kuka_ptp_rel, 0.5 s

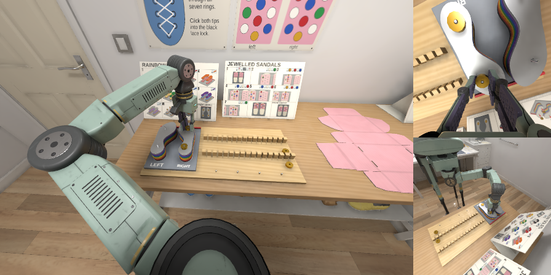R joints -64 101 76 100 76 101 164, 707 111 94, 0 0 -100, 38 93 0, 25. Torso joints 585. Base. Head 3 45. Camera 238 4 497, 71 4 -71, 5 -100 0

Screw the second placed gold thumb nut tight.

PTP_REL {A1 -0.11, A2 0.56, A3 0.65, A4 0.01, A5 -0.45, A6 -0.69, A7 -7.99}
GRIP(40.1)
